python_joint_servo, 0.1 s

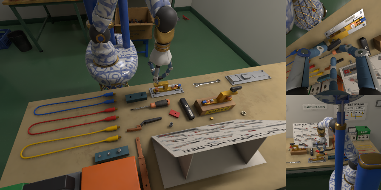R joints -93 24 -67 111 24 62 -13, 370 244 138, 0 -1 -100, 87 49 0, 38, tips 0 -27 146, 23 13 147, -23 14 146. Torso joints 450. Base. Camera 812 68 583, -61 14 -78, 22 98 1
arm.servo_j([-1.630, 0.411, -1.175, 1.937, 0.426, 1.081, -0.233])
arm.gripper.move(0.038)
arm.move_thumb(0.000, -0.027, 0.146)
arm.move_index(0.023, 0.013, 0.147)
arm.move_middle(-0.023, 0.014, 0.146)
torso.move(0.450)
base.move(0.000, 0.000, 0.000)

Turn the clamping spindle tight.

arm.servo_j([-1.544, 0.366, -1.044, 1.921, 0.357, 1.059, -0.691])
arm.gripper.move(0.037)
arm.move_thumb(0.000, -0.026, 0.147)
arm.move_middle(-0.024, 0.014, 0.146)
